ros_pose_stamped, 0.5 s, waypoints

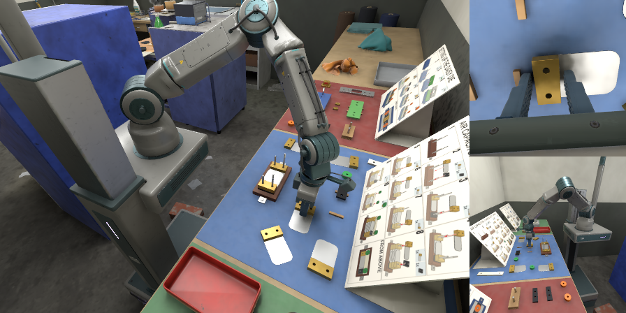R 83 -501 14, 0 -1 -100, -100 5 0, 37. Base. Camera -372 -514 588, 67 35 -66, 42 -90 -5
pose: {position: {x: 0.0833, y: -0.5009, z: 0.0144}, orientation: {x: 0.690, y: -0.724, z: 0.001, w: 0.003}}
gripper: {position: 0.0366}
base: {forward: 0.0000, left: 0.0000, turn_left: 0.000}

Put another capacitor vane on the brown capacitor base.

pose: {position: {x: 0.0838, y: -0.5007, z: 0.0194}, orientation: {x: 0.690, y: -0.724, z: 0.002, w: 0.003}}
gripper: {position: 0.0146}
